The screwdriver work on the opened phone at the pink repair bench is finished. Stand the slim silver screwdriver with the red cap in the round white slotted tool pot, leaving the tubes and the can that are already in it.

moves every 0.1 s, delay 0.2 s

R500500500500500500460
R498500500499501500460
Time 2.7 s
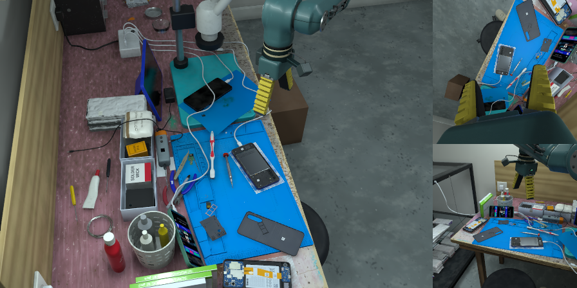C549 R534689451501600491441493420092e581642512

R496501501496503499460
R492503503492507497460
R488504505489511496460
R483506505486514495469
R481509505483516493500
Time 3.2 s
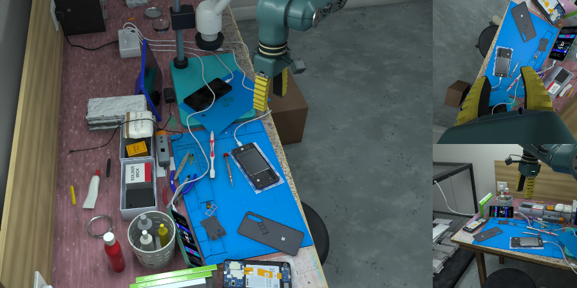C549 R532690451503598483435489425055e582643514

R480511506482516492500
R481512507483516491500
R480514506483515489500
R480516506483515489500
R480519506483514488500
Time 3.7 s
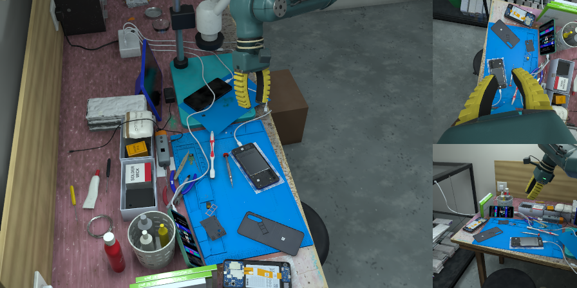C549 R522696455508588453414481452031e583645519

R481522507483513487500
R480522506484512487500
R483521506486511487500
R486517504489509490500
R490512503492506493500
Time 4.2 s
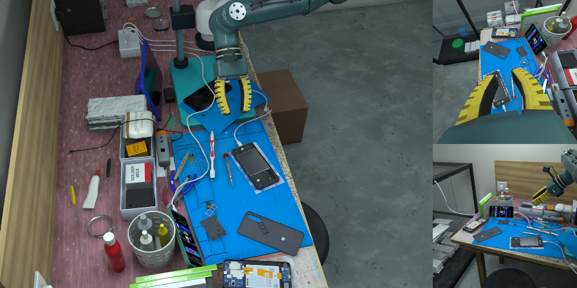C549 R511706458512566426403493478031e577649518

R495507502496503496500
hold
R501500500500500500500
R501500500
hold
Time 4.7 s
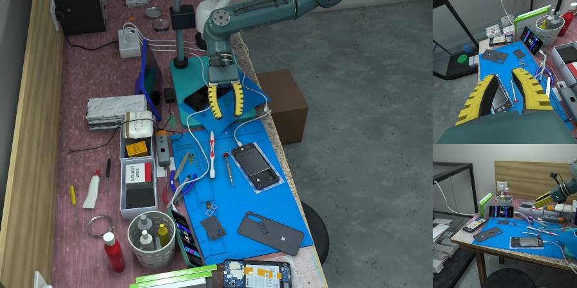C549 R508711459512557419401500486031e571651518

R500502500
R500507500e500506500
R500514500e500514500
R500521500e499519500
R500525500e499520500
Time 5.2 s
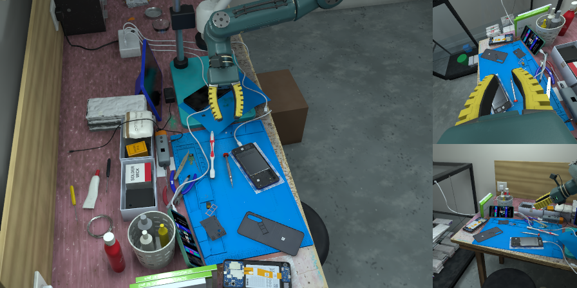C549 R508713459512557419401500486031e571652518

R500523500e499520500
R500520500e500520500
R500519500e501520500
R500520500e501520500
R500520500e500520500
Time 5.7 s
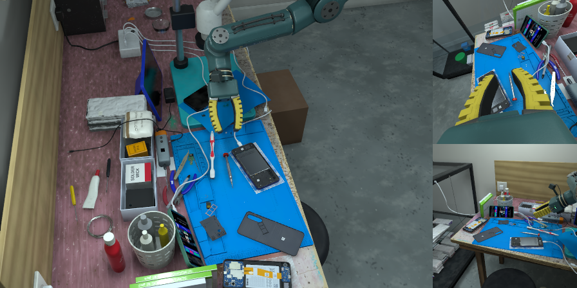C549 R508725459512557419401500486031e571663518

R500519500e500520500
R500519500e501520500
R500520500e500520500
R500520500e500520500
R500519500e500520500
